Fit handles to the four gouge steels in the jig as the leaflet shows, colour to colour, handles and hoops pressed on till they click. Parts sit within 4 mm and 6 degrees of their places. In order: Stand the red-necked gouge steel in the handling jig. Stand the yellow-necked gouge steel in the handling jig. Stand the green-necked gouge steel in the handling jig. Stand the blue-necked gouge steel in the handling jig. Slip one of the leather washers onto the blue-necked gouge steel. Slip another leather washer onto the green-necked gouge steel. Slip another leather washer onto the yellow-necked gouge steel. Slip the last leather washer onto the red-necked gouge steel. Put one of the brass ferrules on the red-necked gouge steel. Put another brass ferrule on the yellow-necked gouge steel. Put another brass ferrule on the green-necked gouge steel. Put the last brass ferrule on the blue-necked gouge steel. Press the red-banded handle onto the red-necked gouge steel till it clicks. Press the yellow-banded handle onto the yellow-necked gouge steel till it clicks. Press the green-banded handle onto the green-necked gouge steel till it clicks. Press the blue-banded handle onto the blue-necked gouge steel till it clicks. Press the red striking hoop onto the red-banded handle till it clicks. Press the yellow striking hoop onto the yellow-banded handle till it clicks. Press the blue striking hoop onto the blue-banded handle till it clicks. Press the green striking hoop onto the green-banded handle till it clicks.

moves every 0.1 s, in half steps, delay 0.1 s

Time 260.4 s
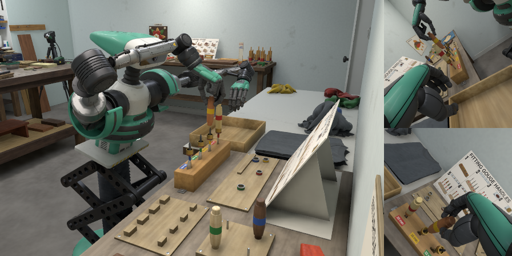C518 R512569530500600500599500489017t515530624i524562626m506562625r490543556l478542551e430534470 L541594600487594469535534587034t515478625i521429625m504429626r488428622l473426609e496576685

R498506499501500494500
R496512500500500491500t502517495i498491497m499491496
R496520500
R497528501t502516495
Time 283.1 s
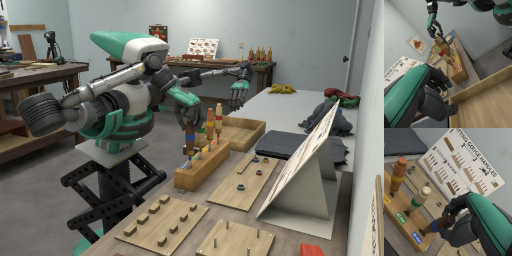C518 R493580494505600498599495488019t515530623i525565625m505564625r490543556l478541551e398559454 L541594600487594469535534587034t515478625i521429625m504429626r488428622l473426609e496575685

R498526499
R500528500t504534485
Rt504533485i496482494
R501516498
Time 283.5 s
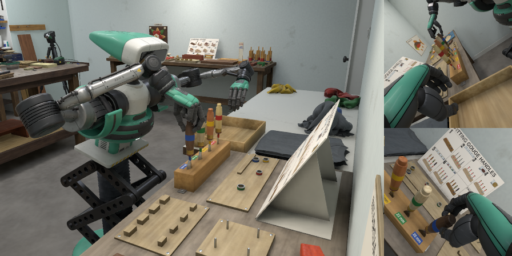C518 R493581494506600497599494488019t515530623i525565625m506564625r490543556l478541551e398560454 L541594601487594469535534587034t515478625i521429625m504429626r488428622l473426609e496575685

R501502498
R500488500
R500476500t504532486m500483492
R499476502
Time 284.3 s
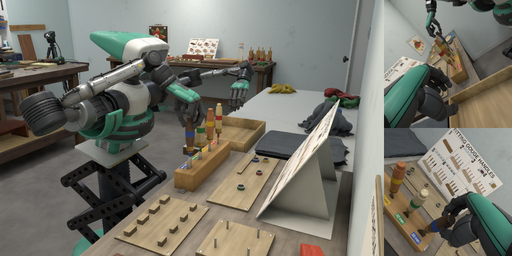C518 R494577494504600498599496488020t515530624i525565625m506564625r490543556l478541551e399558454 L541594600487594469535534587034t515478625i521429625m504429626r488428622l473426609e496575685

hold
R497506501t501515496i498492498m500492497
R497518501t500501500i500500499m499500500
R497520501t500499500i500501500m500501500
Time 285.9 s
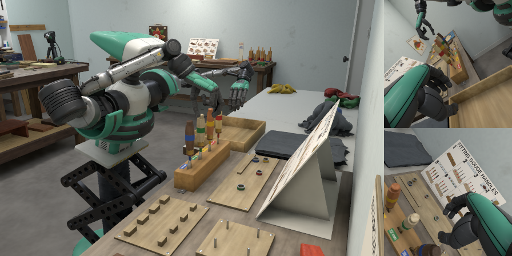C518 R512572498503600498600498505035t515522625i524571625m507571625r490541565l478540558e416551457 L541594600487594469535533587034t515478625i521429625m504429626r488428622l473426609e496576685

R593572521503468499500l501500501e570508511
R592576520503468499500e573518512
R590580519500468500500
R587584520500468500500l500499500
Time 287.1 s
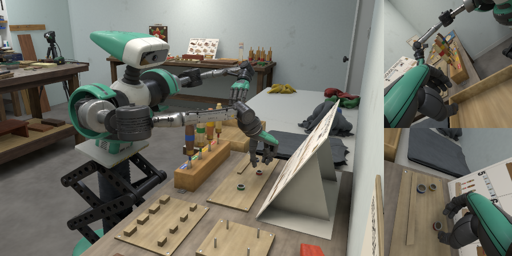C518 R554617508501600500584499555035t515522625i524571625m507571625r490540566l479539559e454570469 L541594600487594469535534587034t515478625i521429625m504429626r488428622l473426609e496575685

hold
hold
R500516500t500502500i499498500m500498500
R500534500
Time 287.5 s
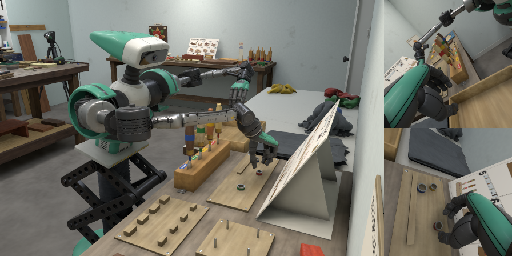C518 R554618508501600500584499555034t515522625i524571625m507571625r490540566l479539559e454570469 L541594600487594469535534587034t515478625i521429625m504429626r488428622l473426609e496575685

R499538502i500499500
R499528502
R498514499
R498504499
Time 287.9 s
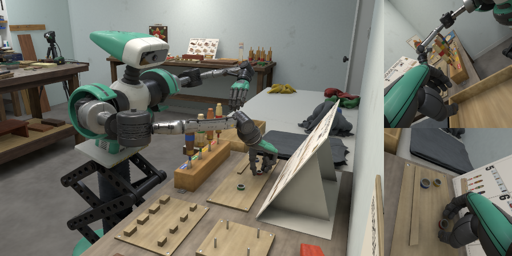C518 R554624508501600500584499555031t515524625i524570625m507570625r490540566l479539559e454573468 L541594600487594469535534587034t515478625i521429625m504429626r488428622l473426609e496575685

hold
hold
Rt500506500i500495500m500495500
hold
Rt500506500i500495500m500494500
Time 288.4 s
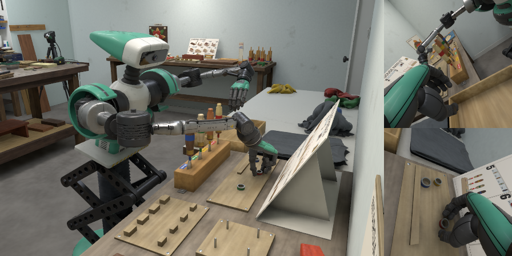C518 R554624508501600500584499555023t515528625i524566625m507566625r490540566l479539559e454573468 L541594600487594469535534587034t515478625i521429625m504429626r488428622l473426609e496575685

Rt500505500i500495500m500495500
Rt500505498i499497499m500497499
Rt501516495i499492498m499493497r500501498l500501498
Rt503524491i498489496m499489495r500500497l501500497
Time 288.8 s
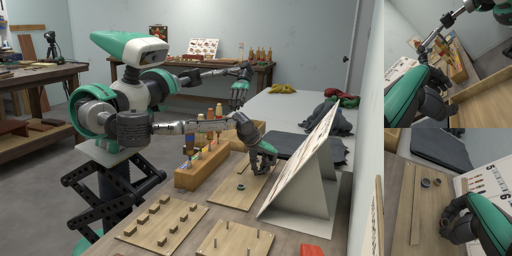C518 R554624508501600500584499555014t515533624i524563625m506561625r490540565l479539559e454573468 L541594600487594469535534587034t515478625i521429625m504429626r488428622l473426609e496575685

Rt503524491i498487496m499489495r500500497l501500497
R499488502r500500497l501501497
R496466505t502514495i498490497m500495498r500500497l501500498
R487438514500502500500t502512496i498491497m500496498r500500497l500500498e493466497
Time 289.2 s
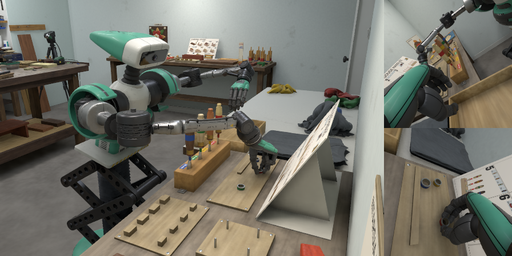C518 R554621508501600500584499555012t515535624i524563625m506560624r490540561l479540555e454572468 L541594600487594469535534587034t515478625i521429625m504429626r488428622l473426609e496575685

R477414527498506499500t502510497m500497499r500500497l500500498e485450495
R466402542498508499500t501510497i499492498l500500498e482444496
R459398550500508500500t501511497r500501498l500501498e479446498
R455404554502508501500t501513496i499491497m500496498e481444503
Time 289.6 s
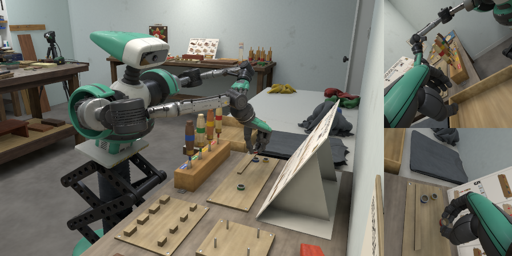C518 R547602516502600500586499551013t515534624i524563626m506560625r491540558l479540553e450561467 L541594600487594469535534587034t515478625i521429625m504429626r488428622l473426609e496576685

R454404556502508501500t502514496m500495498r499501499l500501499
R450406559499508502500t502513496m500496498r499501499l500501499
R450412561499508502500t502512496
R448412565500506500500i498492498r500501499l500501499e488448519
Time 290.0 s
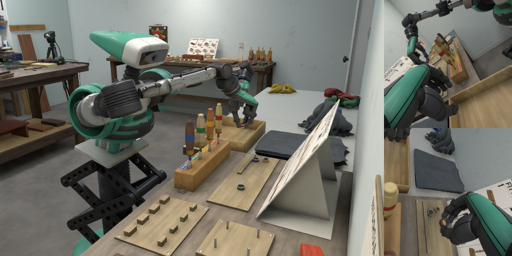C518 R537582529502600500589499545013t514534624i524562625m506560624r490541557l478541551e447550469 L541594600487594469535534587034t515478625i521429625m504429626r488428622l473426609e496575685

R445416567502506501500m500497499r500501499e488446523
R445428567502508501500m500496499r500502499e488450523
R445442566500508500500i499491497e490456524
R454470556e492468518
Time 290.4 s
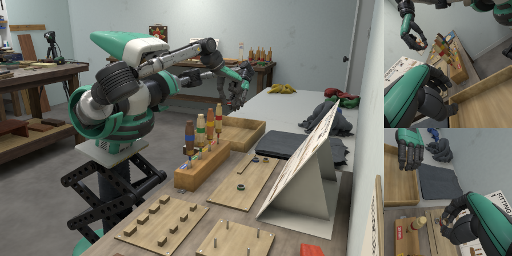C518 R525567543502600500592498540013t514534624i524563626m506560625r490543556l478542551e444539474 L541594600487594469535534587034t515478625i521429625m504429626r488428622l473426609e496575685

R471508537499502502500
R486520518
R496514505t501507498i498494498m500499499
R498502499
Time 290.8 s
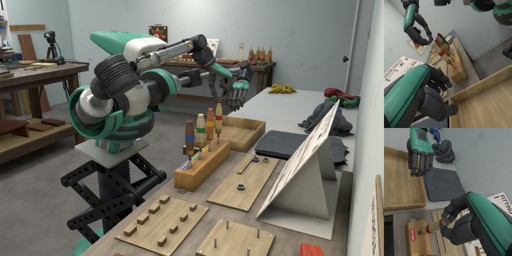C518 R521569548501600500592499539013t514533624i524563625m506561625r490543556l478542551e443538475 L541594600487594469535534587034t515478625i521429625m504429626r488428622l473426609e496576685

hold
Rt502509497i499493498m500497499
R500502500502500501500t502511497i499492498
R498508499504500502500m500496499
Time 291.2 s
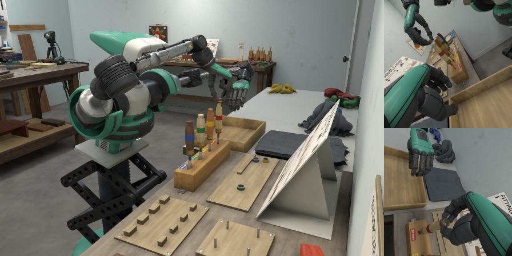C518 R521569548501600500592499539013t514533624i524563625m506560624r490543556l478542551e443538475 L541594600487594469535534587034t515478625i521429625m504429626r488428622l473426609e496575685

R496512498t502512497i499491497
R498514499
R500512500t501510497i499492497m500497499
R500510500t501509497i498493498m501498499
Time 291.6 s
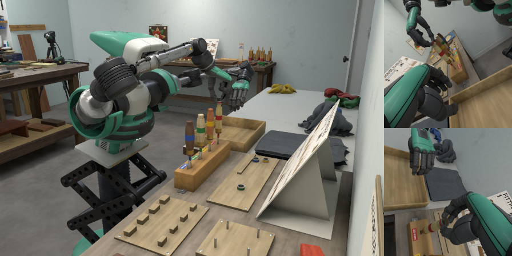C518 R520572548500600501592499539013t514533624i524562625m506560625r490543556l478542551e443539474 L541594600487594469535534587034t515478625i521429625m504429626r488428622l473426609e496575685

R500506500t501508497i498494498m501499499
Rt502508498
hold
R497500501t502512497i499492498m500497499
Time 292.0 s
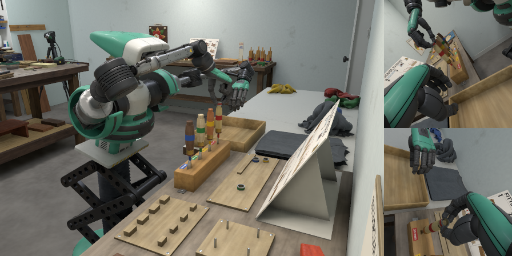C518 R521573548500600501592499539014t514533624i523562625m507561624r490543556l478542551e443540473 L541594600487594469535534587034t515478625i521429625m504429626r488428622l473426609e496575685

Rt502513496m500496499
Rt502512496i499492497
Rt501510497m500497499
R500500500t502512497i498491497m499496499
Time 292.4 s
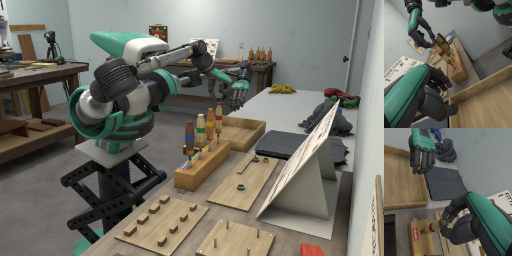C518 R520573548500600501592499539013t515533624i524562625m507560625r490543556l478542551e443540473 L541594600487594469535534587034t515478625i521429625m504429626r488428622l473426609e496575685

R500504500t503521493i498487496m499492497r500500501l500500501
R500508500t503525490i498485495m499491496
R500514500t503526490i498483494m500490496
R500520500t504525490i497483494r500500499
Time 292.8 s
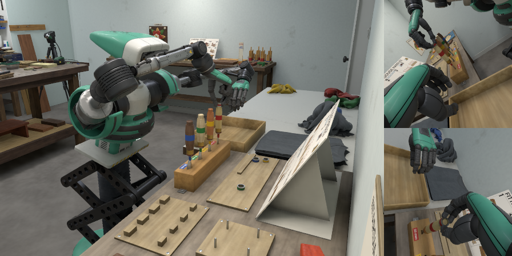C518 R520574548500600502592499539010t513535624i525562625m506559624r490543557l478542552e443540473 L541594600487594469535534587034t515478625i521429625m504429626r488428622l473426609e496575685

R498522499t505523491l501500499
R498524499m500496499
R498524499t508523490i496482493m500497499
R500522500t507526489i497484495m499493497
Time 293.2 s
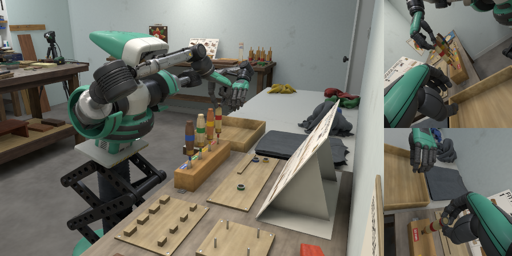C518 R520576548502600502592498539007t511536623i524562625m506555622r490543556l478542551e443541472 L541594600487594469535534587034t515478625i521429625m504429626r488428622l473426609e496575685

R500508500
R501494498t507527488i497484494e498494504
R500480500t507524489i496482493e498490506
R500472500t507519492i496484494m501500500e495486507
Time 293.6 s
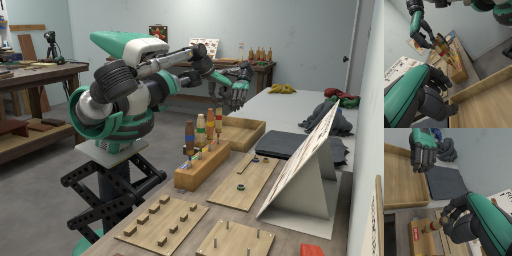C518 R520574548500600502592499539002t511540622i526565626m505550620r490543556l478542551e443540473 L541594600487594469535534587034t515478625i521429625m504429626r488428622l473426609e496576685

R499476502t507513495i496485495m501503502e498490506
Rt506505499i496489497m501506503
Rt505503499i497489497m500507503
Rt503503499
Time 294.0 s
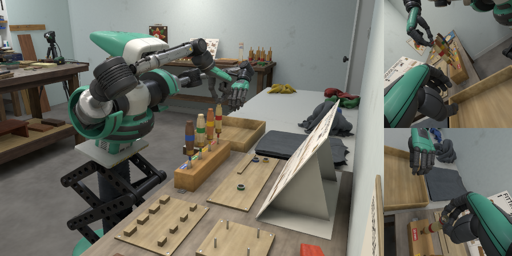C518 R520571548500600501592499539006t513539623i525567627m506552622r490543556l478542551e443539474 L541594600487594469535534587034t515478625i521429625m504429626r488428622l473426609e496576685

Rt502504499i498489497m500503502
Rt500503499i499498499m500497499
Rt500502499i500503500m500496498
Rt500502499i500504500m500498498
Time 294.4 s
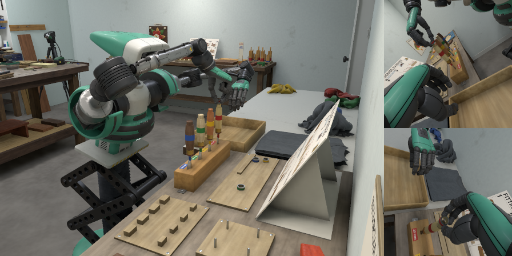C518 R520571548500600501592499539009t513536623i525567626m506554623r490543556l478542551e443539474 L541594600487594469535534587034t515478625i521429625m504429626r488428622l473426609e496576685

Rt500500499i500503500m500500499
Rt500498500i500502500m500502500
Rt500493501i500504500m500507501r500499501l500499501
Rt501489501i499504499m500513502r500499502
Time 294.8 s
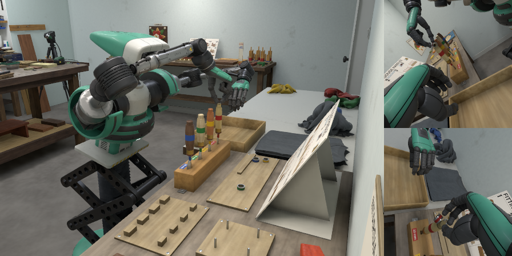C518 R520571548500600501592499539013t513535623i525570626m506556622r490543556l478542551e443539474 L541594600487594469535534587034t515478625i521429625m504429626r488428622l473426609e496576685

Rt502490502i499501500m500512503r500498506l500499504
Ri499498500m500508503r500499504l500499503
Rt501497501m500504502r500497504l501498506
Rr500498503
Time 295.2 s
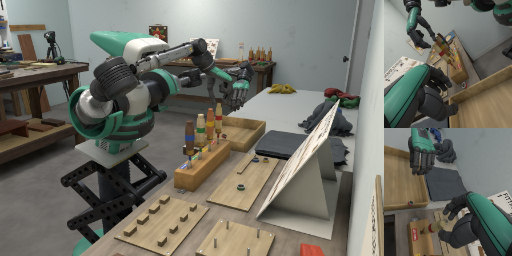C518 R520571548500600501592499539030t515525625i524571626m506568625r490540561l478540555e443539474 L541594600487594469535534587034t515478625i521429625m504429626r488428622l473426609e496576685

Rt500499500r500499503l501499504
hold
Rr500501501
Rr500501501
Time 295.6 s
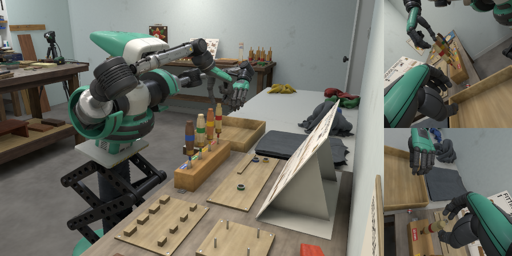C518 R520571548500600501592499539031t515524625i524570626m506569626r490540565l479539559e443539474 L541594600487594469535534587034t515478625i521429625m504429626r488428622l473426609e496576685

Rr500501501
R498498499r500501501 L500498500
R497488501e511512496 L497488501e497490501
R497472503e518516495 L497474501499500497500e497478501
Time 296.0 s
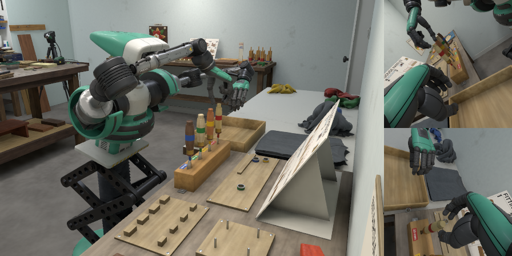C518 R520571548500600501592499539031t515524625i524570626m506569626r490540566l479539559e444540473 L541593600487594469535534587034t515478625i521429625m504429626r488428622l473426609e496575685

R497460503e518506499 L497460501e497466501
R495452502499500497500e514496502 L497450501e499464497
R497442501e512490507 L497442501e502466496
R500452500e508486508 L498452499e502470496
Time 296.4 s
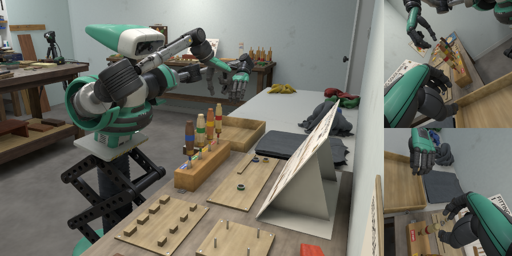C518 R519558548502600501592498539031t515524625i524570626m506569626r490541566l479539559e447539474 L541581601488594468536534587034t515478625i521429625m504429626r488428622l473426609e496568685

R500462500e505484509 L500462500e502474496
R500470500e501484507 L500468500e500478496
R500470500e501482507 L500468500e500476496
R500460500e500476509 L500460500e500472496
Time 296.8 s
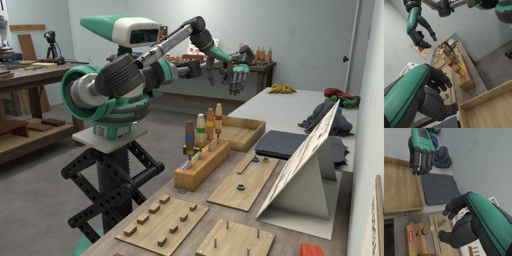C518 R520552548501600501592498539031t515524625i524570626m506569626r490541566l479539559e447536476 L541575601488594469535534587034t515478625i521429625m504429626r488428622l473426609e496563684

R500460500e500476509 L500460500e501472494
R500460500e502478512 L500460500e501476492
R503458499e502476512 L501458498e502476490
R503460499e502478512 L501458498e502476490
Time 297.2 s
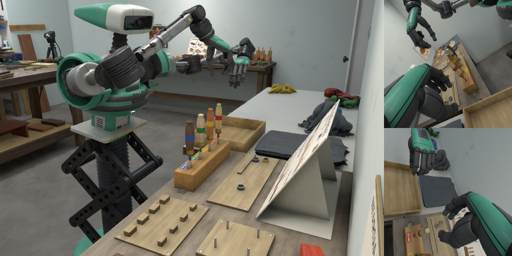C518 R520543548501600501592498539031t515524625i524570626m506569626r490541566l479539559e448531478 L541566601488594468536534587034t515478625i521429625m504429626r488428622l473426609e496557682

R501462498499500502500e505484513 L501460498e503482488
R500468500e505490513 L500468500e504488486
R503480499e504498511 L502480501502500501500e501492487
Re506510507 Le501504487
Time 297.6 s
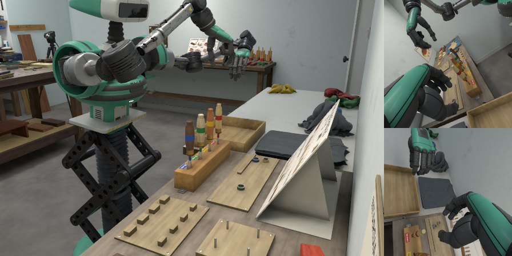C518 R520536548500600501592499539031t515524625i524570626m506569626r490541566l479539559e449528480 L541559601488594469535533587034t515478625i521429625m504429626r488428622l473426609e497554680

L501500498
R500502500502500501500
hold
R500496500500500500500
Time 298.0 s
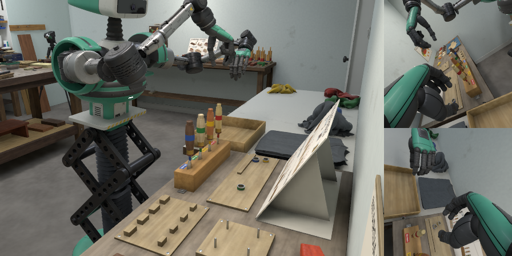C518 R520537548500600502592499539031t515524625i524570626m506569626r490541566l479539559e449530481 L541560600488594469535533587034t515478625i521429625m504429626r488428622l473426609e497555679

hold
Lt500503500i500495501m500504498r500501500
Lt500514501i498484502m501517486r500513493l501506499
Lt500525501i496476501m501524470r502529475l504524490
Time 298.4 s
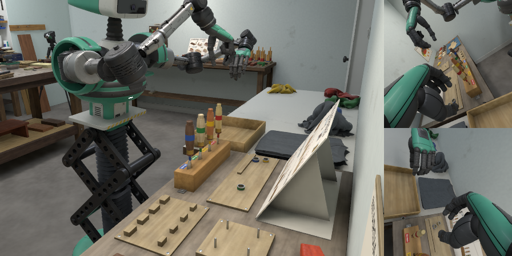C518 R520536548500600502592499539031t515524625i524570626m506569626r490541566l479539559e449530481 L541559600488594469535533587038t515483625i521422627m504436621r487432620l473427609e497555679

Lt500529498i495473497m502521457r503530455l506533472
Lt500520497i496482496r503515459l505527459
Lr501503473l502510464
Lm500501494l500501483
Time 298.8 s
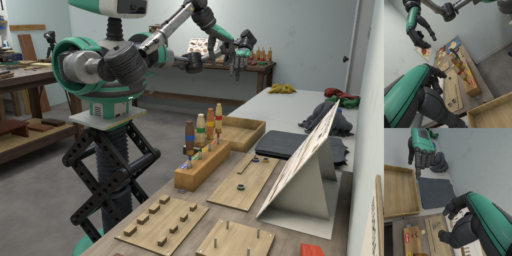C518 R520536548500600502592499539031t515524625i524570626m506569626r490541566l479539559e449530481 L541559600488594469535533587071t515512623i515395624m506457578r491460569l479462564e497555679

Lm500500496r500500495l501500494
Ll500499497
Ll501500498
L499504497504496502500l500500499
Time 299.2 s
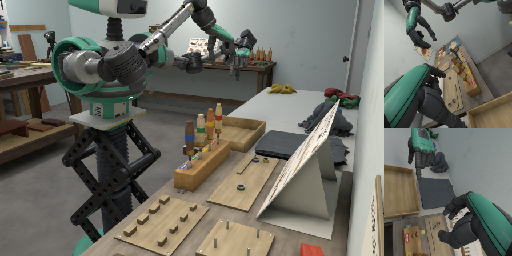C518 R520536548500600502592499539031t515524625i524570626m506569626r490541566l479539559e449530481 L541559600488594469535533587071t515512623i515394624m506457575r491460566l479461561e497555679

L500516491514490504500l500500499
L499532482524482504500
L500544474531474503500
L501552472537464501500e504486502
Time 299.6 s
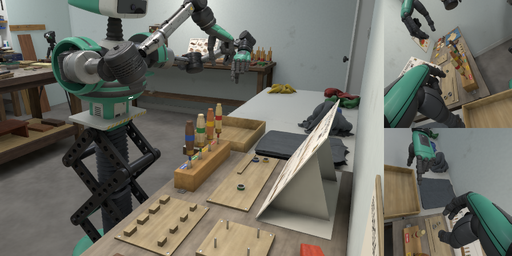C518 R520536548500600502592499539031t515524625i524570626m506569626r490541566l479539559e449530481 L541566597488598483523519595071t515512623i515394624m506457575r491460566l479461560e498555678

L501560472539458500500e502478505
L501564472537452494500e503476503
L502564470533448488500e500480504
L502562470525446483500e501482503
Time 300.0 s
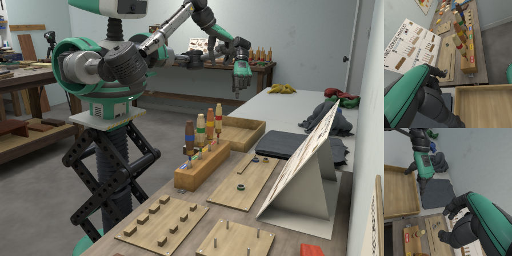C518 R520536548500600502592499539031t515524625i524570626m506569626r490541566l479539559e449530481 L542580592493599508489492599071t515512623i515394624m506457575r491460566l479461560e499551678

L498554469516448479500e497482507
L494546469506454476500e497482507
L488536468495462476500e495480507
L479530467489468480500e493486510
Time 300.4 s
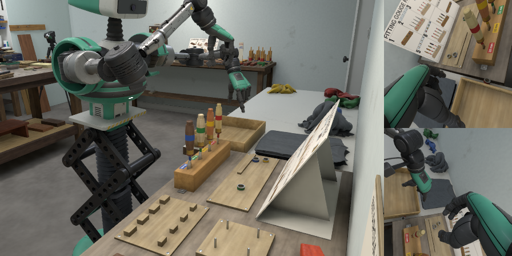C518 R520537548500600502592499539031t515524625i524570626m506569626r490541566l479539559e449530481 L542590586505599513455490589071t515512623i515394624m506457575r491460566l479461560e498547679

L475520467484476482500e492488508
L472514468481482488500e495488507
L474508474482488490500e494490508
L478506480487492494500e497500503
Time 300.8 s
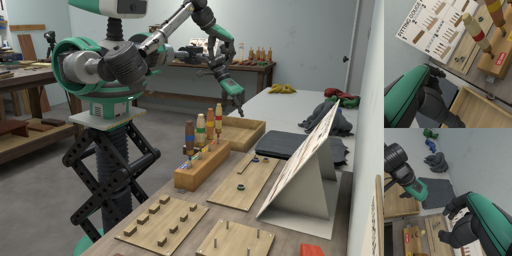C518 R520537548500600502592499539031t515524625i524570626m506569626r490541566l479539559e449530481 L537593579514599502443506582071t515512623i515394624m506457575r491460566l479461560e497545681

L484502487490496498500e497498503
hold
L498500499
hold
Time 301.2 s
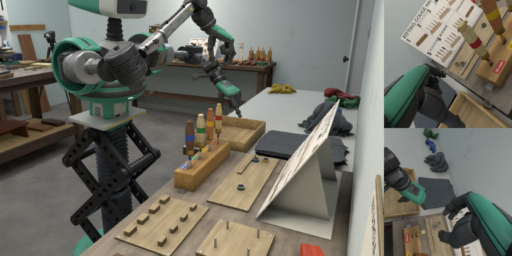C518 R520536548500600502592499539031t515524625i524570626m506569626r490541566l479539559e449530481 L535594577515599498441510580071t515512623i515394624m506457575r491460566l479461560e497545681

hold
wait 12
R488498477 L498496499t500499500i500505501
R473496451t500498500i500501500m500502500 L496492498t500494502i500512502
R457504423500504500500 L493496497501498498500t500489501i500516501
